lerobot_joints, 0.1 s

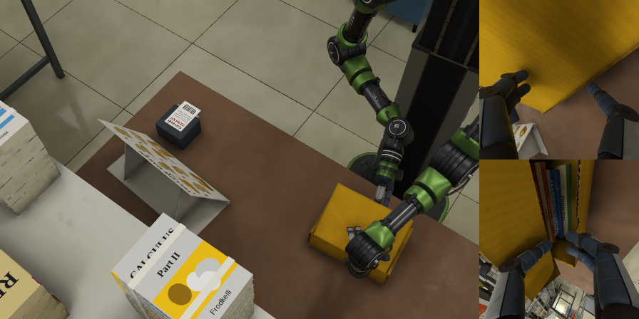R joints -55 -22 113 -65 -49 -97, 389 17 131, 50 20 -84, -86 1 -51, 22, tips 0 -21 146, 12 19 147, -12 18 146. L joints -17 35 50 -1 -90 -130, 549 9 111, -59 -32 -74, 60 44 -67, 90, tips 0 54 146, 12 -54 146, -12 -53 146. Torso joints 734. Base. Camera 1279 115 1730, -43 -30 -85, -53 85 -3
{"right_j1.pos": -55.2, "right_j2.pos": -22.3, "right_j3.pos": 113.3, "right_j4.pos": -64.5, "right_j5.pos": -49.2, "right_j6.pos": -97.2, "right_grip.pos": 17, "right_thumb_x.pos": 0.0, "right_thumb_y.pos": -20.5, "right_thumb_z.pos": 145.9, "right_index_x.pos": 11.5, "right_index_y.pos": 18.5, "right_index_z.pos": 146.9, "right_middle_x.pos": -11.5, "right_middle_y.pos": 18.4, "right_middle_z.pos": 146.3, "left_j1.pos": -17.2, "left_j2.pos": 35.0, "left_j3.pos": 50.1, "left_j4.pos": -1.1, "left_j5.pos": -89.5, "left_j6.pos": -130.1, "left_grip.pos": 72, "left_thumb_x.pos": 0.0, "left_thumb_y.pos": 53.7, "left_thumb_z.pos": 145.7, "left_index_x.pos": 11.5, "left_index_y.pos": -54.3, "left_index_z.pos": 146.5, "left_middle_x.pos": -11.5, "left_middle_y.pos": -52.8, "left_middle_z.pos": 146.4, "t1.pos": 734.2, "forward.pos": 0.0, "left.pos": 0.0, "turn_left.pos": 0.0}

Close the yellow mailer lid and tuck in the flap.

{"right_j1.pos": -57.9, "right_j2.pos": -23.3, "right_j3.pos": 114.5, "right_j4.pos": -70.3, "right_j5.pos": -50.8, "right_j6.pos": -93.4, "right_grip.pos": 21, "right_thumb_x.pos": 0.0, "right_thumb_y.pos": -24.9, "right_thumb_z.pos": 146.8, "right_index_x.pos": 11.5, "right_index_y.pos": 18.7, "right_index_z.pos": 146.6, "right_middle_x.pos": -11.5, "right_middle_y.pos": 17.6, "right_middle_z.pos": 146.5, "left_j1.pos": -17.5, "left_j2.pos": 34.0, "left_j3.pos": 51.5, "left_j4.pos": -1.6, "left_j5.pos": -89.3, "left_j6.pos": -129.8, "left_grip.pos": 70, "left_thumb_x.pos": 0.0, "left_thumb_y.pos": 54.0, "left_thumb_z.pos": 145.7, "left_index_x.pos": 11.5, "left_index_y.pos": -49.0, "left_index_z.pos": 147.5, "left_middle_x.pos": -11.5, "left_middle_y.pos": -53.1, "left_middle_z.pos": 146.4, "t1.pos": 734.0, "forward.pos": -0.1, "left.pos": 0.0, "turn_left.pos": 0.0}
